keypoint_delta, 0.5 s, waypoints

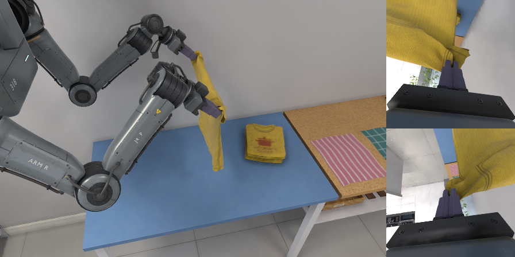R 48 547 659, 69 71 14, -20 0 98, 4. L -23 548 1024, 69 71 14, -20 0 98, 4. Base. Camera 1895, -3 68 73, 100 4 0

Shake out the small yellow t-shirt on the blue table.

R500510500499501504501501495 L500510501500501495498501504 B500500500
